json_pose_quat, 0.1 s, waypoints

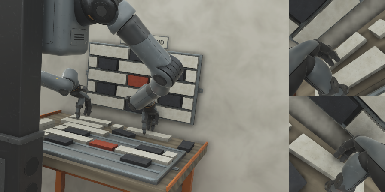R 567 -226 27, 0 -1 -100, 100 -1 0, 59, tips 17 9 124, 27 85 125, 6 84 125, -13 40 67. L 514 107 51, 0 0 -100, -100 3 0, 58, tips 16 -9 124, 27 -83 125, 6 -84 125, -13 -40 66. Base. Camera -889 -742 489, 92 35 -19, 37 -92 10
{"right": {"position": [0.567, -0.226, 0.027], "rotation": [0.001, 0.712, 0.702, -0.003], "gripper": 0.059, "thumb": [0.017, 0.009, 0.124], "index": [0.027, 0.085, 0.125], "middle": [0.006, 0.084, 0.125], "ring": [-0.013, 0.040, 0.067]}, "left": {"position": [0.514, 0.107, 0.051], "rotation": [0.001, -0.695, 0.719, -0.002], "gripper": 0.058, "thumb": [0.016, -0.009, 0.124], "index": [0.027, -0.083, 0.125], "middle": [0.006, -0.084, 0.125], "ring": [-0.013, -0.040, 0.066]}, "base": [0.000, 0.000, 0.000]}

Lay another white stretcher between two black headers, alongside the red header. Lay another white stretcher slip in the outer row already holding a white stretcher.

{"right": {"position": [0.577, -0.226, 0.021], "rotation": [-0.002, 0.712, 0.702, -0.004], "thumb": [0.017, 0.008, 0.124], "middle": [0.006, 0.085, 0.125], "ring": [-0.013, 0.040, 0.066]}, "left": {"position": [0.515, 0.108, 0.045], "rotation": [0.002, -0.695, 0.719, -0.003], "middle": [0.006, -0.083, 0.125], "ring": [-0.013, -0.041, 0.066]}, "base": [0.000, 0.000, 0.001]}
